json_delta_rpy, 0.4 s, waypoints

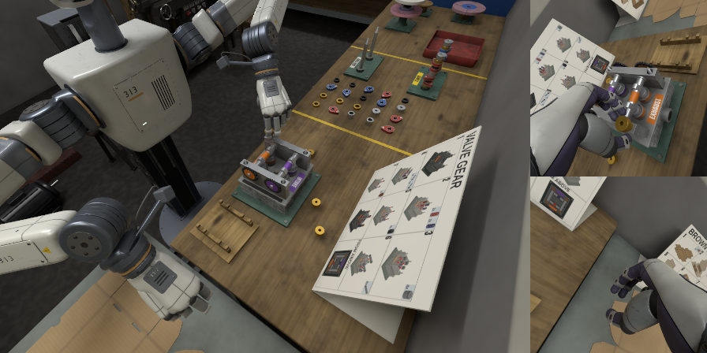R 563 -284 136, 0 0 -100, 100 5 0, 24, tips 15 27 124, 23 66 126, 7 67 125, -9 40 66, -21 39 59. L 433 140 165, 0 0 -100, -78 62 0, 28, tips 14 -25 125, 24 -69 126, 6 -68 125, -10 -40 66, -22 -39 60. Camera 765 -271 657, -40 44 -80, 80 60 -6

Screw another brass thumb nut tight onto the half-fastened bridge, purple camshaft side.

{"right": {"position": {"x": 0.4, "y": -0.5, "z": -0.5}, "rotation": {"roll": -0.1, "pitch": -0.1, "yaw": 0.0}, "thumb": {"thumb_x": 0.2, "thumb_y": 0.3, "thumb_z": -0.2}, "index": {"index_x": 0.0, "index_y": -0.1, "index_z": 0.0}, "middle": {"middle_x": 0.0, "middle_y": 0.1, "middle_z": 0.0}, "little": {"little_x": -0.2, "little_y": 0.5, "little_z": -0.6}}, "left": {"position": {"x": 1.0, "y": -0.3, "z": 0.4}, "rotation": {"roll": 0.0, "pitch": 0.0, "yaw": 44.6}, "grip": 0.31, "thumb": {"thumb_x": -0.1, "thumb_y": -0.2, "thumb_z": 0.0}, "index": {"index_x": 0.0, "index_y": 0.1, "index_z": 0.0}, "middle": {"middle_x": 0.0, "middle_y": 0.2, "middle_z": 0.5}, "ring": {"ring_x": 0.0, "ring_y": -0.1, "ring_z": 0.2}, "little": {"little_x": 0.3, "little_y": 0.0, "little_z": 0.0}}}
